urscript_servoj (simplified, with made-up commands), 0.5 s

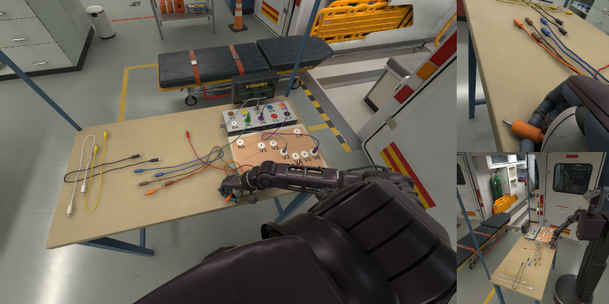R joints -3 56 -40 114 55 -33 10, 309 -133 849, -20 33 -92, 86 51 0, 8, tips 14 20 90, 16 44 91, 6 37 62, -8 34 55, -18 33 50. Torso joints 788. Base. Head -28 57. Camera 112 -36 1495, 48 -25 -84, -47 -88 0
servoj([-0.0576, 0.9694, -0.6991, 1.9903, 0.9634, -0.5673, 0.1762])
rq_move(230)
set_thumb([0.014, 0.020, 0.090])
set_index([0.016, 0.044, 0.091])
set_middle([0.006, 0.037, 0.062])
set_ring([-0.008, 0.034, 0.055])
set_little([-0.018, 0.033, 0.050])
set_torso([0.788])
set_base([0.000, 0.000, 0.0000])
set_head([-0.4888, 0.9963])

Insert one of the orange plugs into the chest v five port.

servoj([-0.0575, 0.9663, -0.6987, 1.9910, 0.9596, -0.5697, 0.1786])
rq_move(255)
set_thumb([0.015, 0.029, 0.088])
set_index([0.018, 0.036, 0.087])
set_middle([0.005, 0.036, 0.060])
set_ring([-0.008, 0.033, 0.052])
set_little([-0.017, 0.033, 0.048])
set_head([-0.4873, 0.9963])
